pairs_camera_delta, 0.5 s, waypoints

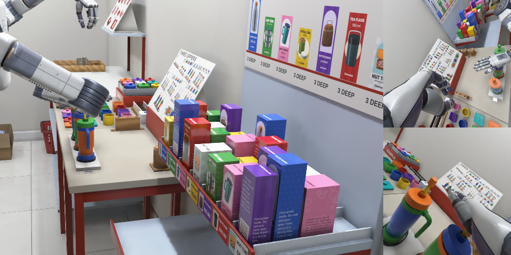R -400 -48 1732, 28 77 57, 67 -59 46, 29, tips 55 104 74, 26 143 97, 4 153 102, -18 145 97, -40 123 85. L -441 -430 1863, -5 96 29, -93 -16 34, 15, tips 15 -32 124, 24 -62 125, 6 -62 125, -10 -40 66, -22 -39 60. Base. Camera 1471, 5 -95 -29

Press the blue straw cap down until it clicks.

R: position x=+1 y=+14 z=+4 rotation rx=-0.1 ry=+0.0 rz=+0.1 grip=-1 thumb thumb_x=+0 thumb_y=+0 thumb_z=+0 middle middle_x=+0 middle_y=+0 middle_z=+0 ring ring_x=+0 ring_y=-1 ring_z=-1 little little_x=+0 little_y=+0 little_z=+0 | L: position x=+1 y=+0 z=+1 thumb thumb_x=+0 thumb_y=+0 thumb_z=+0 index index_x=+0 index_y=+0 index_z=+0 middle middle_x=+0 middle_y=+0 middle_z=+0 ring ring_x=+0 ring_y=+0 ring_z=-1 little little_x=+1 little_y=+0 little_z=-1 | base forward=+0 left=+0 turn_left=+0.0
